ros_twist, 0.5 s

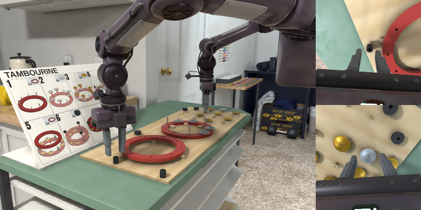R 494 -316 48, 0 0 -100, 50 -87 0, 51. L 491 356 52, 0 0 -100, -42 -91 0, 30. Base. Camera 24 887 334, 51 -83 -22, -85 -52 0

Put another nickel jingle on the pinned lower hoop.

right_twist: {linear: {x: 0.000, y: 0.001, z: -0.024}, angular: {x: 0.00, y: 0.00, z: 0.00}}
right_gripper: {position: 0.051}
left_twist: {linear: {x: 0.000, y: 0.000, z: 0.000}, angular: {x: 0.00, y: 0.00, z: 0.00}}
left_gripper: {position: 0.030}
cmd_vel: {linear: {x: 0.000, y: 0.000}, angular: {z: 0.000}}
